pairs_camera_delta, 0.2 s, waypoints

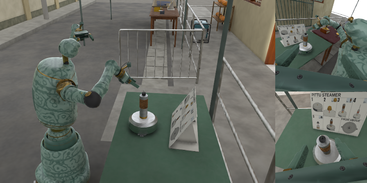R -14 -52 1601, 72 49 49, 28 44 -85, 70. L -415 -408 1909, 49 60 -63, -86 24 -44, 110. Base. Camera 1048, 0 -89 -46

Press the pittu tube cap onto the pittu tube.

R: position x=-14 y=-16 z=-13 rotation rx=-0.1 ry=-0.1 rz=+0.3 | L: position x=+0 y=+0 z=+0 | base forward=+0 left=+0 turn_left=+0.0
